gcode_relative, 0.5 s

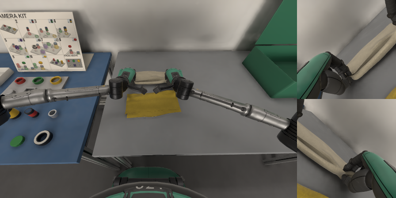R 596 -109 17, 43 -1 -90, 90 12 43, 0, tips 17 47 121, 22 59 125, 4 58 124, -13 54 122, -27 56 109. L 598 90 18, 44 0 -90, -89 18 -43, 0, tips 17 -43 122, 21 -57 125, 4 -56 124, -13 -52 122, -28 -54 109. Base. Head 0 46. Camera 140 0 471, 59 0 -81, 0 -100 0

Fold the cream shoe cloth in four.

T1 G91 G1 X-5.8 Y0.3 Z2.6 A0.0 B5.1 C0.0 S10.7
T1 M100 (thumb) -3.1 -30.8 12.0
T1 M100 (index) 0.3 15.6 5.5
T1 M100 (middle) -0.6 8.2 3.6
T1 M100 (ring) 0.0 6.6 0.0
T1 M100 (little) 0.1 7.1 0.0
T2 G91 G1 X-5.7 Y0.2 Z1.7 A0.0 B5.1 C0.0 S12.0
T2 M100 (thumb) -2.1 16.4 4.8
T2 M100 (index) 0.1 -10.2 2.2
T2 M100 (middle) -0.1 -7.1 1.9
T2 M100 (ring) 0.0 -8.5 0.0
T2 M100 (little) -0.1 -7.7 0.0
